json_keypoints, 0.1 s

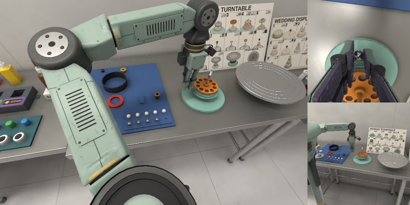R 623 -215 101, -5 -1 -100, 99 12 -5, 14. Base. Head -10 50. Camera 232 -13 486, 63 -11 -77, -17 -99 0
{"arm": {"points": [628.7, -213.7, 220.7, 606.3, -216.5, 101.6, 639.9, -212.5, 100.0]}, "base": [0.0, 0.0, 0.000], "head": [-0.173, 0.874]}

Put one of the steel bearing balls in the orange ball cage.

{"arm": {"points": [667.2, -252.2, 230.3, 646.0, -256.5, 111.3, 675.3, -250.3, 109.6]}, "base": [-0.1, -0.1, 0.000], "head": [-0.172, 0.872]}
